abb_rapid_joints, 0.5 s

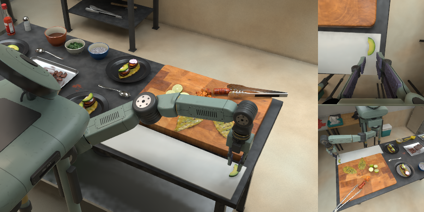R joints 41 112 94 45 72 103 -89, 500 -595 88, 0 0 -100, 3 -100 0, 28. Torso joints 534. Base. Camera -512 -810 1228, 67 36 -66, 48 -88 1
MoveAbsJ [41.5,111.9,93.8,45.2,71.8,102.8,-89.5], vmax, fine, tool0;
g_MoveTo 28.0;
Set_torso [533.6];
Set_base [0.0,0.0,0.0];

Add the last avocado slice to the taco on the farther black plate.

MoveAbsJ [40.8,110.5,94.3,45.1,72.6,101.4,-88.0], vmax, fine, tool0;
g_MoveTo 31.1;
